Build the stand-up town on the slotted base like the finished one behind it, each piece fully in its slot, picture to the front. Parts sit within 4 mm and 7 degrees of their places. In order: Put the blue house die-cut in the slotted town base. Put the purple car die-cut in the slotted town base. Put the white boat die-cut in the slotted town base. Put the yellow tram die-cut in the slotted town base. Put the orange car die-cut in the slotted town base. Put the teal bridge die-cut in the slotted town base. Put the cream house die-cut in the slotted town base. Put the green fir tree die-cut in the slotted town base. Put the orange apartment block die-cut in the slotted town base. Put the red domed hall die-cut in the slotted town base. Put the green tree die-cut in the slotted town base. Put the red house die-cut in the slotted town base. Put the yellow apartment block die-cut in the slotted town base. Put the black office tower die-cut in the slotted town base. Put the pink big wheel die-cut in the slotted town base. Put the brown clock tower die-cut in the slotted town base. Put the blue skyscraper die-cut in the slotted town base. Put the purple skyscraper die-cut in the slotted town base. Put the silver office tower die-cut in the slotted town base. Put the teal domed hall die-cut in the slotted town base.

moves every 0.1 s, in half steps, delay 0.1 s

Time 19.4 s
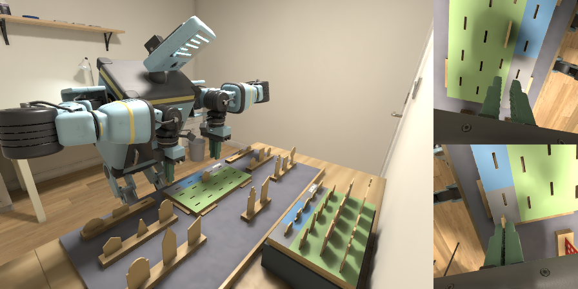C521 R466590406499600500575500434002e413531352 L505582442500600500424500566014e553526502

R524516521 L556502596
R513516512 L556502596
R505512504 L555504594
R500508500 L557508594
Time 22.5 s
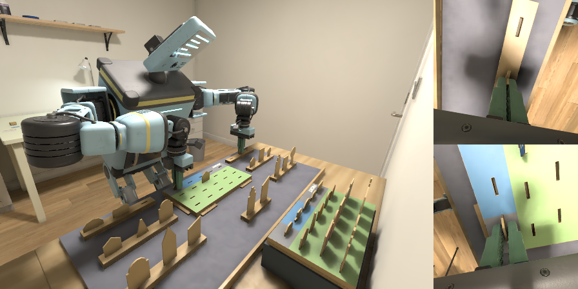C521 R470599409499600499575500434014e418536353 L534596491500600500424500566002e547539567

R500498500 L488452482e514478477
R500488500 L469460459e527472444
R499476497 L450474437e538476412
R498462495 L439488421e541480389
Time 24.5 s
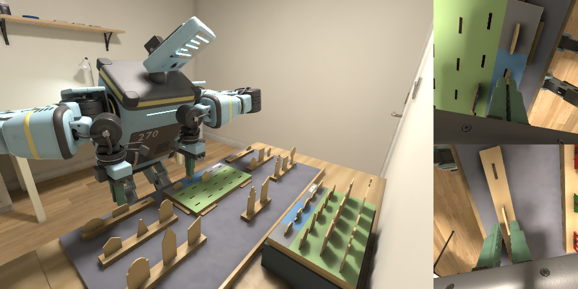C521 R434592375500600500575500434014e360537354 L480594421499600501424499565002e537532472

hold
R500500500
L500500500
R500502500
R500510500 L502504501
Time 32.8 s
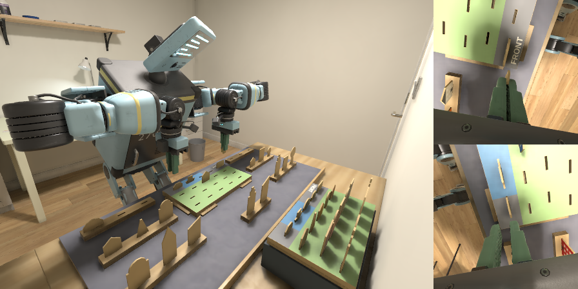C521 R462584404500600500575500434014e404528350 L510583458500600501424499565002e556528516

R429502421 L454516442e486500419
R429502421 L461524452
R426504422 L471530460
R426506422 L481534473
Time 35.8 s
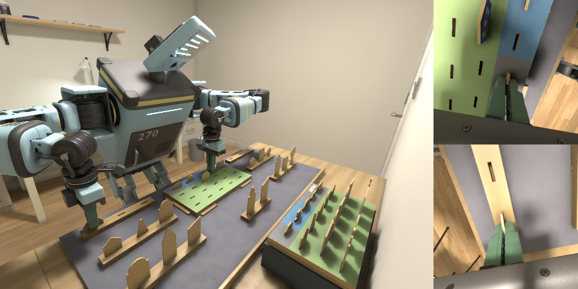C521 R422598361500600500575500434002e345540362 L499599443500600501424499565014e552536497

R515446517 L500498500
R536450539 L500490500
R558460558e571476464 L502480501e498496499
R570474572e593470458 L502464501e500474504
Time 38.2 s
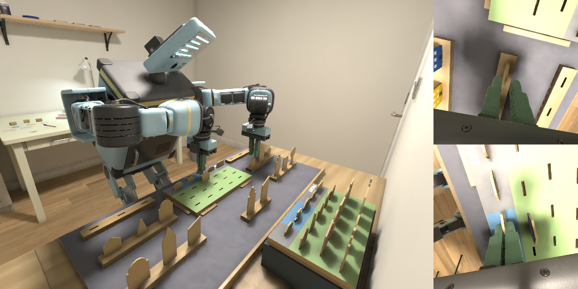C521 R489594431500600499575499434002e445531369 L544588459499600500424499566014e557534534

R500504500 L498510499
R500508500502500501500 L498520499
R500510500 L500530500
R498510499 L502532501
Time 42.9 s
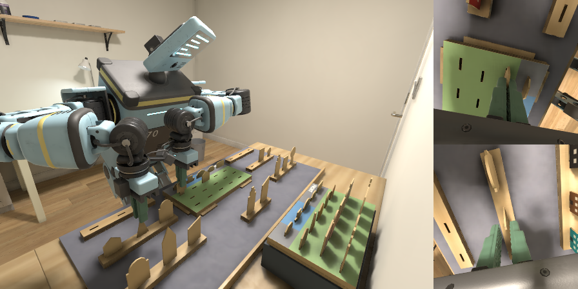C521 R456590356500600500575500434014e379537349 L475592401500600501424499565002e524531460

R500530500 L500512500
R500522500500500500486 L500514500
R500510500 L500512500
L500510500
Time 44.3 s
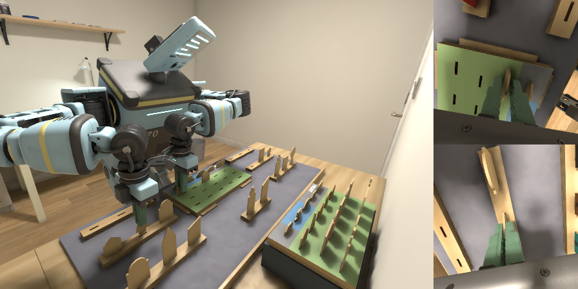C521 R456589356500600500575500434003e379535349 L475595401499600501424499565014e524533460

R508432516 L502468501
R513434527 L505450504
R519440538 L510436508
R525452549 L530438527e525460530
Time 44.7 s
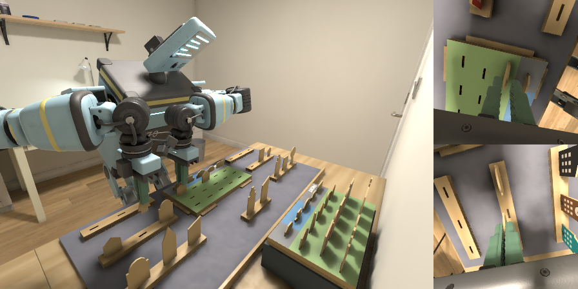C521 R459575362500600500575500434002e383530349 L476585402499600500424499565014e525528461

R530464558 L552450547
R533474563e548472504 L568466560
R534482566 L575478565
R534490566 L578488569
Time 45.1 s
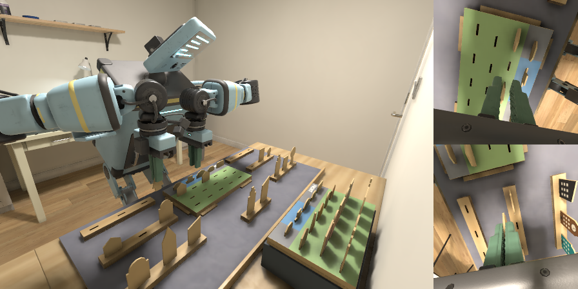C521 R466568375500600500575499434002e394525350 L490577414499600500424500565014e537523475

R534496566 L578496569e555500581
R536500566 L578498569e550498585
R535504568 L578500569
R533510567 L577502570
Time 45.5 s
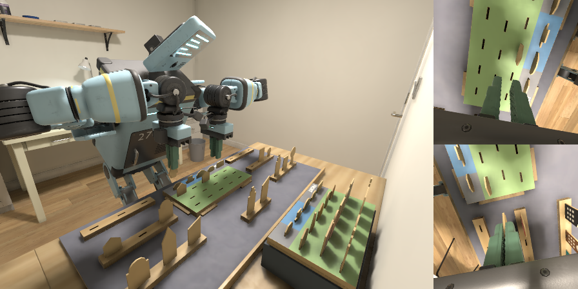C521 R473568390500600500575500434002e407522352 L507576429499600500424499566014e549524494

R534514566 L578498569
R533524563 L578498569
R530532558 L578500569e519506592
R526544552e551510519 L578500569e513506594
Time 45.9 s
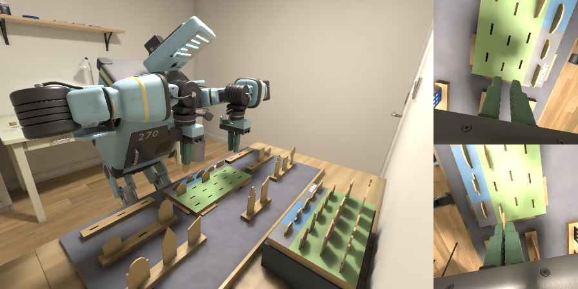C521 R481573404500600499575500434002e420523356 L524576445499600500424499566014e555526514

R521550543e543514516 L578500569e507510594
R516552530e530522510 L577502570e502510590
R510552519e518524503 L577504570
R505544509 L576506568
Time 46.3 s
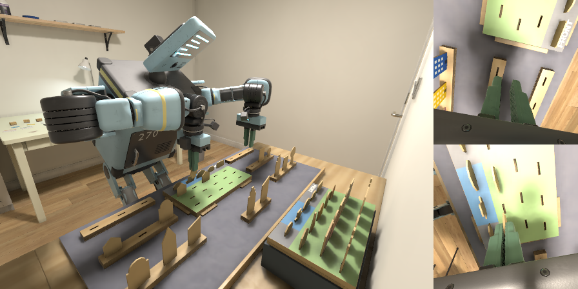C521 R484584411500600500575500434002e428527359 L541576460499600500425499566014e556529534

R501534503 L573510564
R500524500 L561516553
R500514500 L546520540
R500506500 L525522523
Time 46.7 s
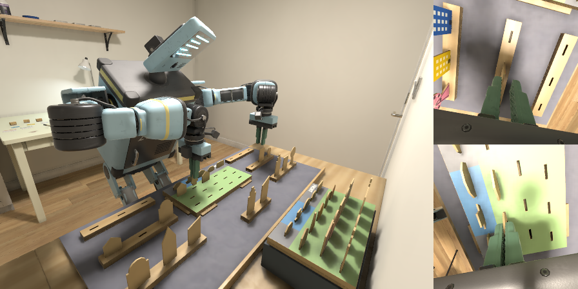C521 R485590411500600500575500434002e429530359 L554580471499600500425499566014e554533548

L510520508
L502512501
hold
R500500500
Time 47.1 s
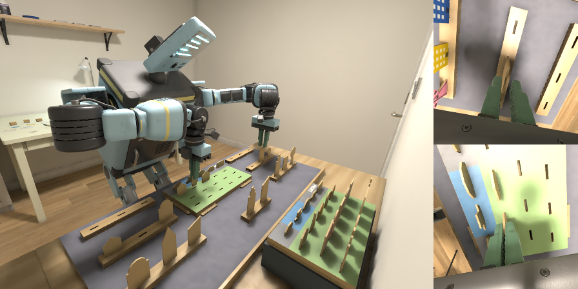C521 R485590411500600500575500434002e429530359 L556582473499600500424499566014e554534549

hold
L500502500
R500504500 L500510500
R500508500 L500522500
R500510500 L500532500
R500510500 L500536500
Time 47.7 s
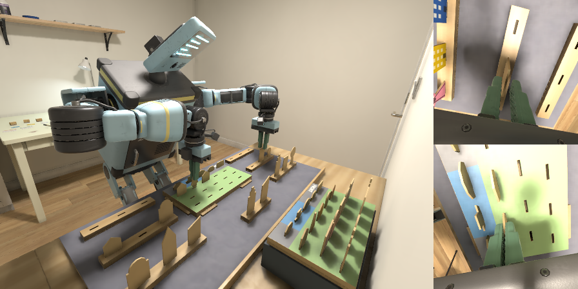C521 R485592411500600500575499434002e429531359 L556587472499600500424499566014e554536549

R500512500 L500532500e500502500
R500514500 L500522500500500500486e500502500
R500514500 L500510500e500502500
R500516500
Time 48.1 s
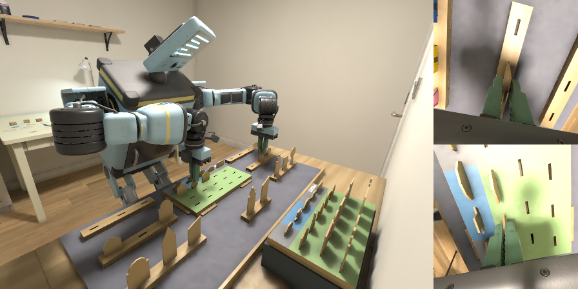C521 R484595411500600500575500434002e429532358 L556592473499600500424499565002e554537549

hold
hold
hold
hold
R500502500502500501512 L500490500
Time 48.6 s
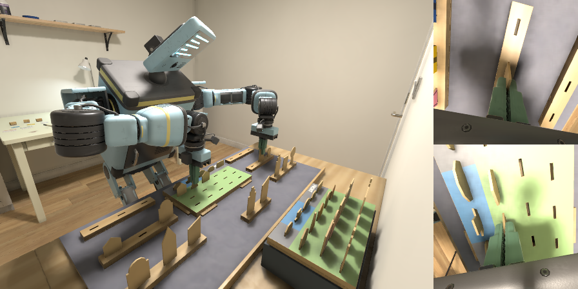C521 R484595411500600500575499434002e429533358 L556592473499600500424499565002e554537549

R500500500 L500478500
R500500500500500500500 L499464497
R500496500 L495456496
R500486500 L483460484
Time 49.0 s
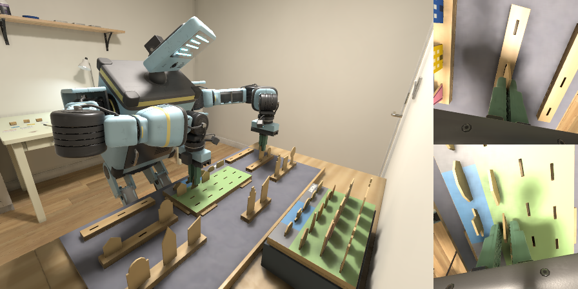C521 R485595411500600500575500434014e429533358 L555585472499600500424499566002e554535549

R500472500 L469470470500498500500
R499452497 L454480455
R497436492e497484501 L442490446e511482442
R490436472e471464492 L437498442
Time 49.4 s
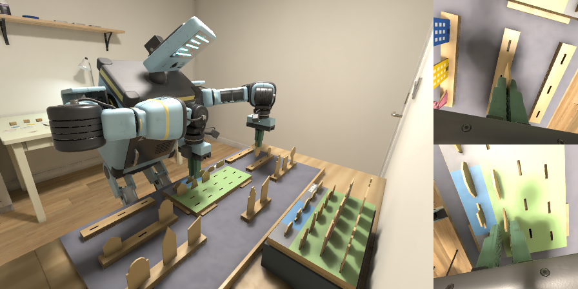C521 R484585411500600500575500434014e428529358 L546580464499600500424499565002e556531539

R480448449 L436500439
R473462428 L435504441
R468480415 L437506442
R465492410 L442508446
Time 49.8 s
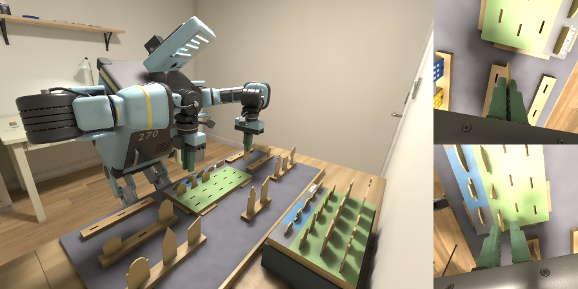C521 R479577396500600500575500434014e415525354 L532580451500600500424499565002e557530523

R464498409e426506481 L449512451e496494436
R467504411 L459518462
R469508418 L472520473
R474518436 L486520488
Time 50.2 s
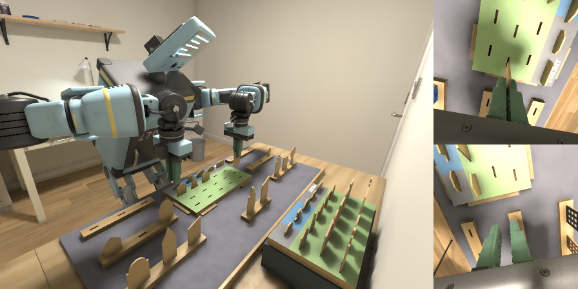C521 R471577377500600501575500434014e399528350 L523584442500600500424499565002e555530512

R481522451 L495516496
R490522472
R497518490
R500510500
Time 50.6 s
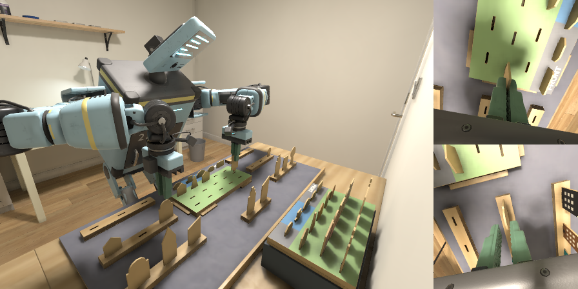C521 R468582370500600500575500434014e394531349 L522586442499600500424499565002e555531511

hold
hold
R500512500 L500504500
R500524500 L500508500500502500500
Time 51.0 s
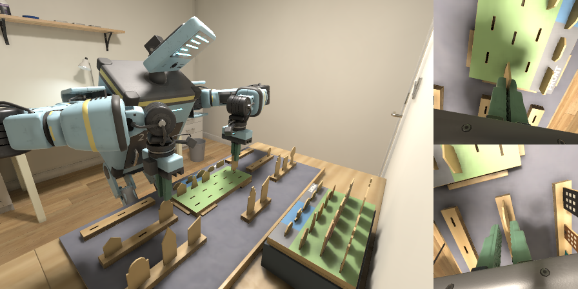C521 R468583370500600500575500434014e394532349 L522586442499600500424499565002e555531511

R500532500e501504498 L500510500
R500536500e502508501 L500512500
R500530500 L500512500
R500520500500500500486 L500514500
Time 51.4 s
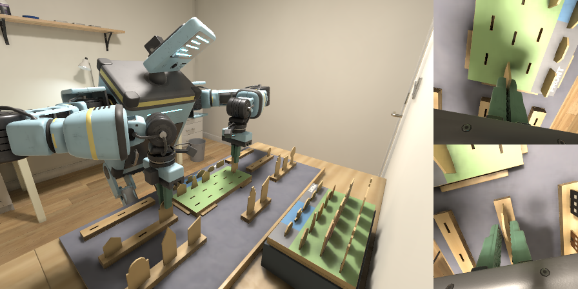C521 R468590370500600500575500434014e394534349 L522588442500600500424499565002e556532511

R500512500 L500516500
L500512500
L500506500
hold
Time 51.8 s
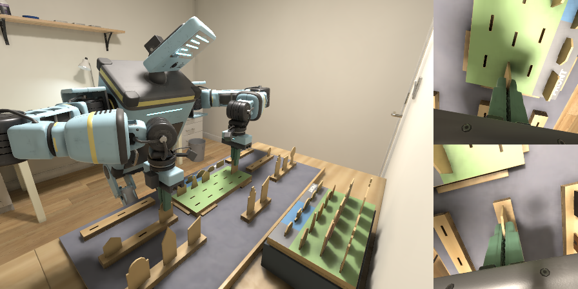C521 R468591370500600500575500434002e394534349 L522591442500600500424499565002e556534511

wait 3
R500492500 L500502500500500500510
R500480500 L500500500500500500505
R502464501
R504456506 L500498500
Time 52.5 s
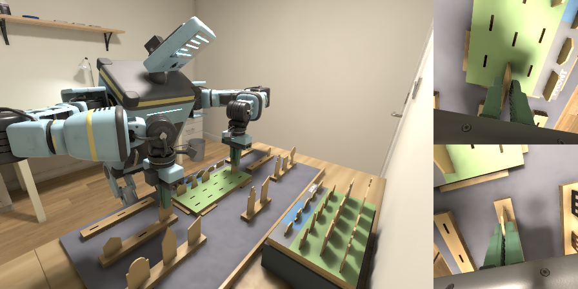C521 R468587370500600500575500434002e394533349 L522591442500600500424499565004e556534511

R512460518 L500486500
R523470533 L500472500
R535480551e550478510 L500454500
R544490566 L501444503
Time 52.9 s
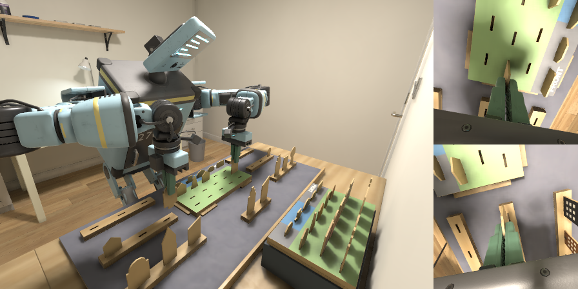C521 R473580377500600500575500434002e401529350 L522585442500600500424500565004e555531511

R549496572 L513452512e498474514
R549500572 L525466523e502478533
R549504572 L545482544
R547508571 L563494562500500500510
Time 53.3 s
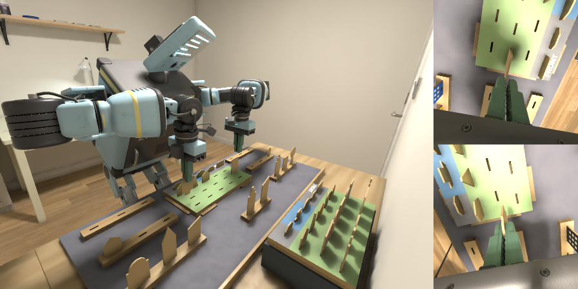C521 R484580393500600500575500434002e418527354 L528577447500600500424500565004e556527518

R544508566 L571498570
R539512557 L572502573
R530516543 L573504571e493512586
R522520531 L573504571e488508582
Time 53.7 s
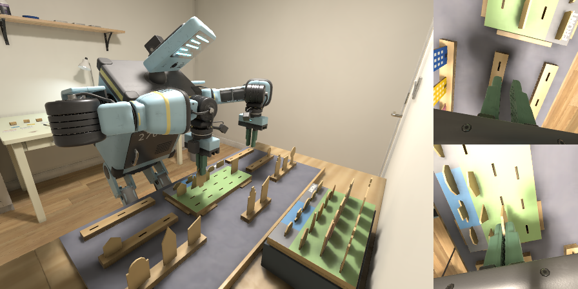C521 R492583405500600500575500434002e431528360 L543577463499600500425500566014e556531538

R510518517 L573506571e485512578
R504516506 L572510573e484518571
R500508500 L567514568e481514563
L565520563
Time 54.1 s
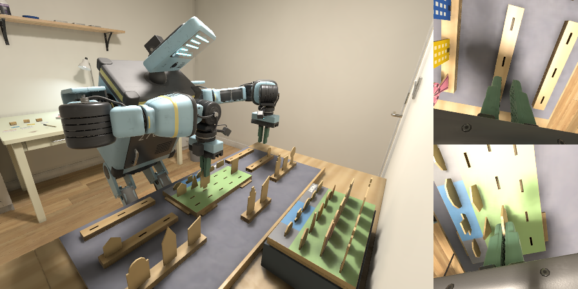C521 R494586407500600500575500434002e433529361 L559579478499600500425500566014e552533554

L552526552
L538530539
L520528521
L508522507
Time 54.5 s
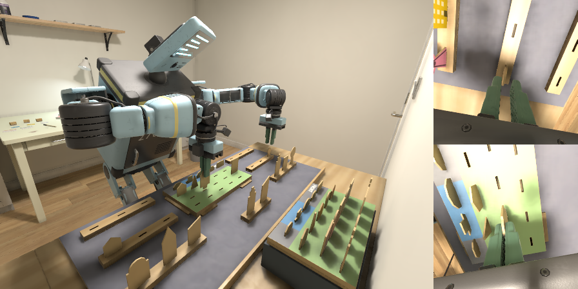C521 R494586407500600500575500434002e433529361 L568585486499600499425500566014e550536561

L502512501
hold
hold
R500504500 L500510500
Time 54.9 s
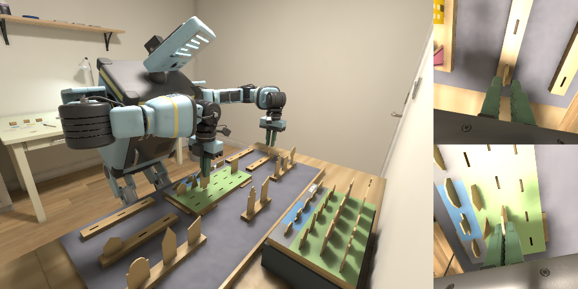C521 R494586407500600500575500434002e433529361 L568587487499600500424500566014e550537561

R500508500 L498522499
R500510500 L500534500
R500510500 L501536498
R500514500 L500530500
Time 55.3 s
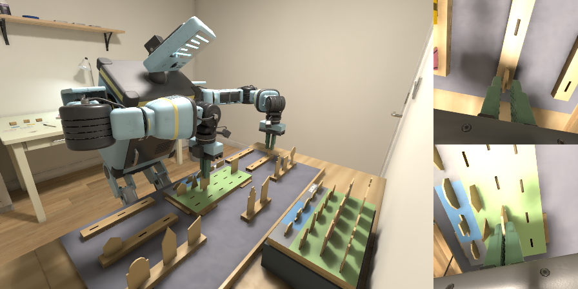C521 R494588407500600500575500434002e433530361 L568593486499600500424500565014e550539561

R500514500 L500522500500500500486
R500514500
R500512500
R500508500
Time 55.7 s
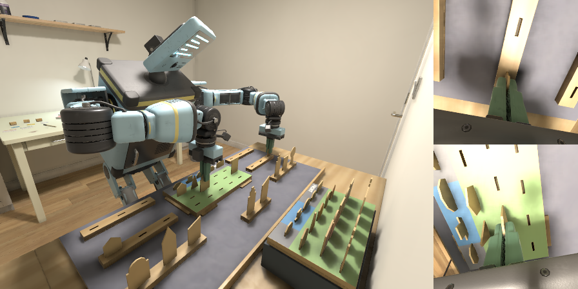C521 R494591407500600500575500434002e433532361 L568596487499600500424500565002e550540561

hold
hold
hold
hold
hold
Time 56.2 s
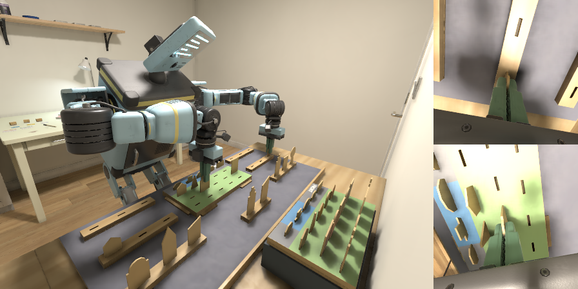C521 R494591407500600500575500434002e433532361 L568596487499600500424500565002e550540561

hold
R500502500500500500510 L500490500
R500500500500500500505 L500478500
L499464497
R500498500 L494454493
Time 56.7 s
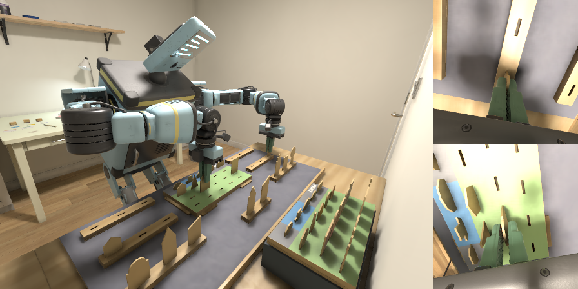C521 R494591407500600500575500434004e433532361 L568593487499600500424500565002e550539561

R500486500e499484502 L479454483e507478488
R500470500 L463458470
R500454500 L448468457
R499444497 L439478449
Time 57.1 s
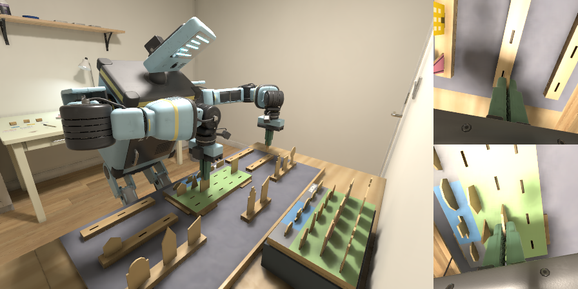C521 R494586407500600500575500434004e433528361 L562583482500600500424500565002e552535556

R489454485 L434486445
R476468469 L434490445
R456482443 L432494444e513486441
R443492423500500500510 L432496444e512486438
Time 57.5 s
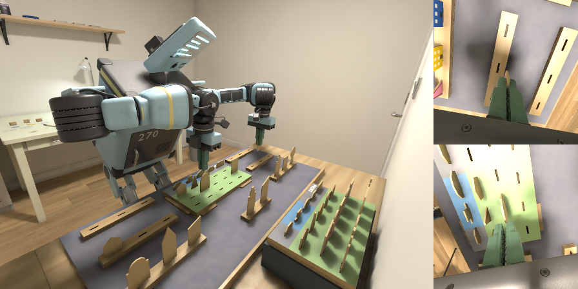C521 R490577403500600500575500434004e425525358 L548580470500600500424500566002e555532544

R436498413 L432498444e510486433
R434500413 L432500444e507486429
R433502414 L434500445
R433504414 L434502445
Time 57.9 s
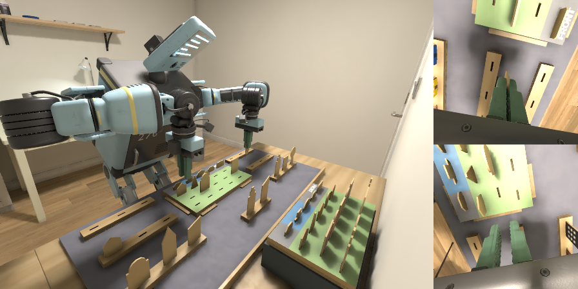C521 R476576384500600500575500434014e404527351 L533580458500600500424500565002e557529528

R434504413e409514489 L432504444
R434506413e414512495 L432506444
R434508413e414514499 L433510447
R435510415e420512504 L435514448
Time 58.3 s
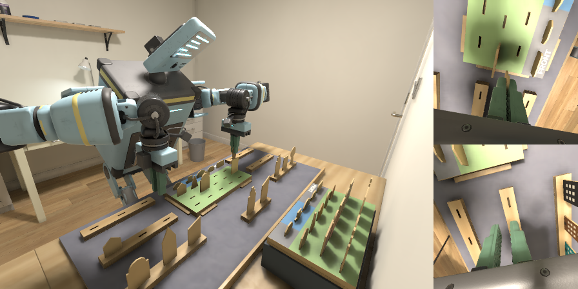C521 R461578365500600500575500434014e384531349 L518581446500600500424500565002e555528511

R437518416 L440520452
R440522419 L446524457
R449528434 L462530467e484508450
R462530450 L476532479
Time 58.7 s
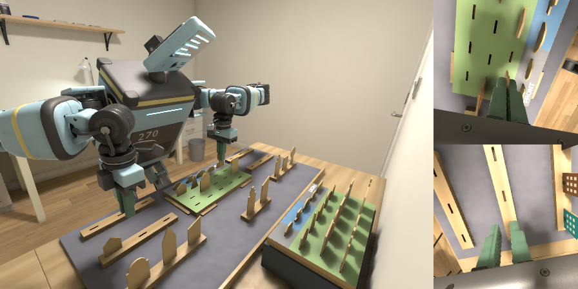C521 R447582348500600501575500434014e370535351 L506586436500600501424499565002e551530496

R479528472 L490526492
R493524491 L498518499
hold
R500504500
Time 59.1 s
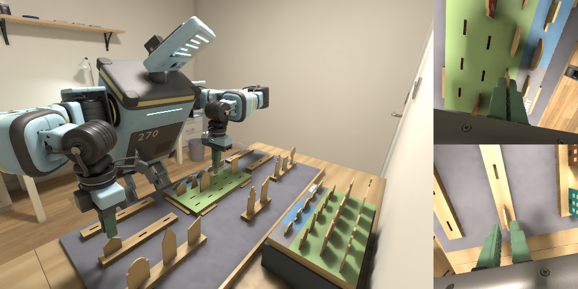C521 R443588342500600500575500434014e367536352 L504591434500600501424499565002e551532494

hold
L500500500
R502502501
R502510501 L500504500
R500520500 L500508500
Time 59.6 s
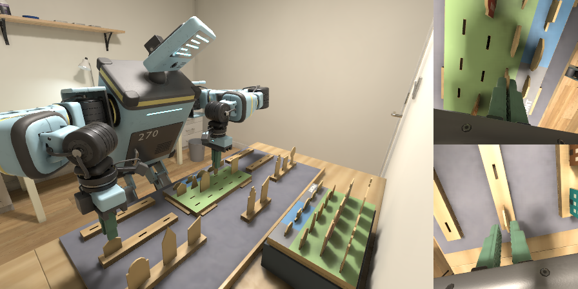C521 R443589342500600500575500434014e367537352 L504591434500600500424499565002e551532494

R500528500 L500510500
R500532500 L500510500
R500528500 L500512500
R500520500500500500486 L500514500
